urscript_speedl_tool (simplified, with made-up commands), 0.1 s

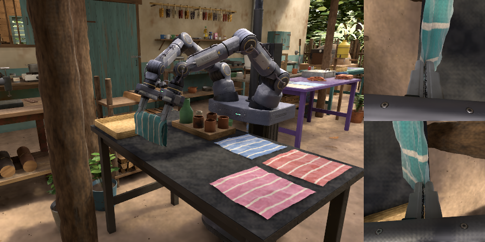R -204 305 1267, -34 90 -26, -71 -43 -56, 2. L -79 305 1105, -34 90 -26, 71 43 56, 2. Base. Camera 480, 0 27 96, 100 1 0

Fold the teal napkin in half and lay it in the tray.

right: speedl(in_tool([-0.172, 0.063, 0.040, -0.29, 0.01, 0.05]), a=5)
right: rq_move(255)
left: speedl(in_tool([0.172, -0.068, 0.036, 0.29, -0.01, 0.01]), a=5)
left: rq_move(255)
set_base([0.000, 0.000, 0.00])
